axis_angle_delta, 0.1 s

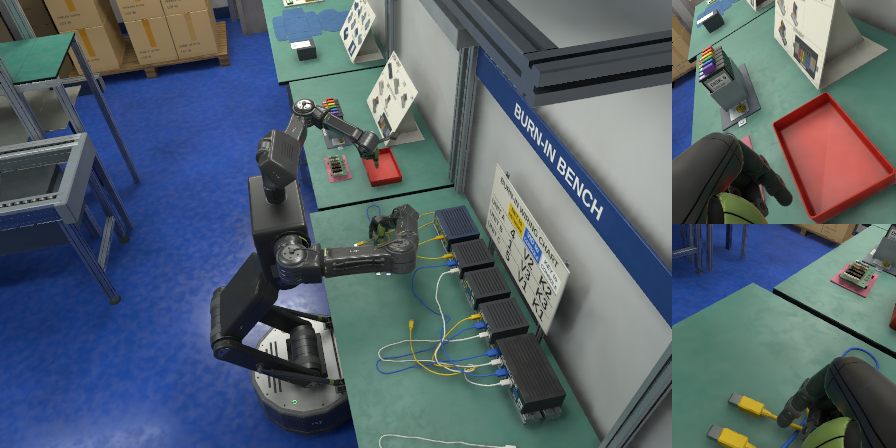R 347 89 55, -35 -9 -93, -22 97 -1, 15, tips 15 25 125, 15 68 126, 7 43 74, -10 40 66, -21 39 60. L 430 402 171, 17 1 -99, 0 -100 -1, 11, tips 15 -28 125, 15 -66 125, 6 -43 74, -10 -40 66, -21 -39 60. Base. Camera 85 -1245 1498, 7 71 -70, 98 -17 -8

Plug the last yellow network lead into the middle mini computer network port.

right position: -0.4 -0.1 -0.3; rotation: 0.43 -0.65 -0.63 0.8; gripper: 1.4; thumb: 0.0 0.1 0.0; index: 0.0 -0.1 0.0; middle: 0.0 0.0 0.0; ring: 0.0 0.0 0.0; little: 0.0 0.0 0.0
left position: 0.0 0.0 0.0; rotation: 0.97 -0.25 0.08 0.1; gripper: 1.1; thumb: 0.0 0.0 0.0; index: 0.0 0.0 0.0; middle: 0.0 0.0 0.0; ring: 0.0 0.0 -0.1; little: 0.0 0.0 0.0
base: 0.0 0.0 0.0
